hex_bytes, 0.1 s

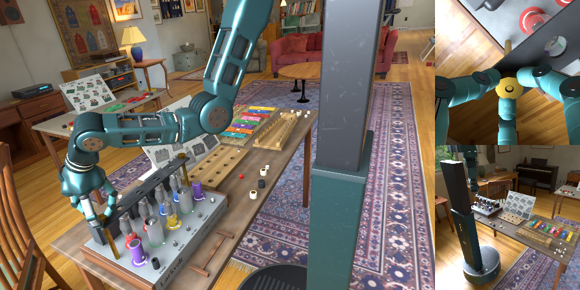R -349 418 501, 1 100 0, 98 -1 -21, 21, tips 0 -17 152, 17 10 152, -17 10 152. Base. Camera 627, -6 45 89, 99 12 0

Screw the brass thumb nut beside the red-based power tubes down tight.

8038008078177FDA72E2B800800800800800800800800800800800800
